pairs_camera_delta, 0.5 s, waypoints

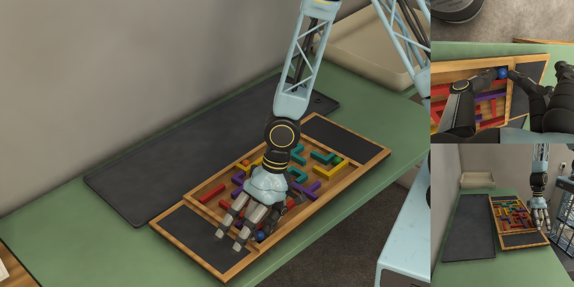R 110 212 1610, -15 89 44, -74 19 -65, 19, tips 0 -23 176, 30 110 168, 0 20 179, -30 110 168. Base. Camera 1231, -7 -79 -61

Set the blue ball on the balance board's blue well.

position x=+0 y=+2 z=+1 grip=+2 thumb thumb_x=+0 thumb_y=-1 thumb_z=+0 index index_x=+0 index_y=+0 index_z=+0 middle middle_x=+0 middle_y=+1 middle_z=+0 ring ring_x=+0 ring_y=+0 ring_z=+0 | base forward=+0 left=+0 turn_left=+0.0
